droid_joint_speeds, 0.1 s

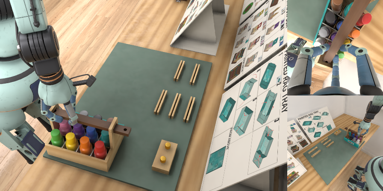R joints 40 12 136 24 25 33, 256 -207 132, 9 3 -100, -8 -100 -4, 28, tips 0 -25 147, 18 11 145, -17 12 145. Torso joints 270. Base. Camera 601 -722 821, -17 68 -72, 97 26 2

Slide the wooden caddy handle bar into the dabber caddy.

[-0.26, 0.13, -0.26, -0.67, 0.13, 0.86, 0.77, 0.000, -0.033, 0.002, 0.020, 0.003, 0.002, -0.019, 0.004, 0.001, 0.000, 0.000, 0.000, 0.00]
